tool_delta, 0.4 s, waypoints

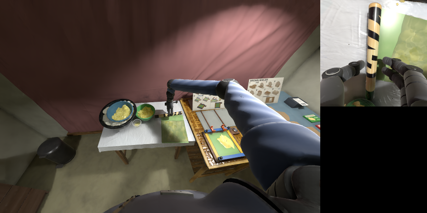R 94 883 765, 0 100 1, 18 1 -98, 45, tips 0 -35 176, 15 33 178, -15 33 178. Base. Camera 935, 0 72 70, 100 0 0

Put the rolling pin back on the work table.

R513539430499500499501t500500500i500499500m500499500 B500500501
